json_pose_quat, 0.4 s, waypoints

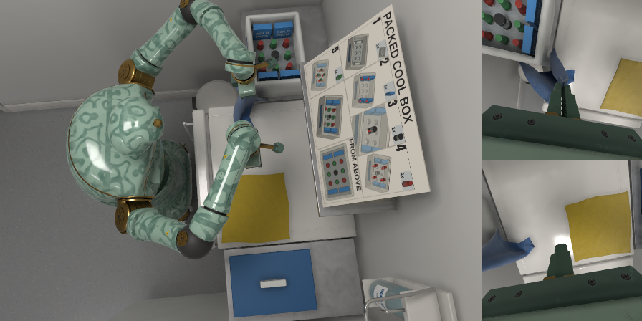R 531 -72 239, 21 1 -98, 4 -100 0, 0. L 524 143 241, 16 2 -99, 3 -100 -1, 4. Base. Camera 470 -306 1277, 1 21 -98, 100 -5 0
{"right": {"position": [0.531, -0.072, 0.239], "rotation": [0.002, -0.994, -0.019, -0.105], "gripper": 0.000}, "left": {"position": [0.524, 0.143, 0.241], "rotation": [0.006, -0.997, -0.016, -0.080], "gripper": 0.004}, "base": [0.000, 0.000, 0.000]}

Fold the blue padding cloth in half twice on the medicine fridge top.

{"right": {"position": [0.535, -0.073, 0.242], "rotation": [0.000, -0.994, -0.018, -0.107]}, "left": {"position": [0.528, 0.142, 0.244], "rotation": [0.007, -0.996, -0.017, -0.083], "gripper": 0.000}}
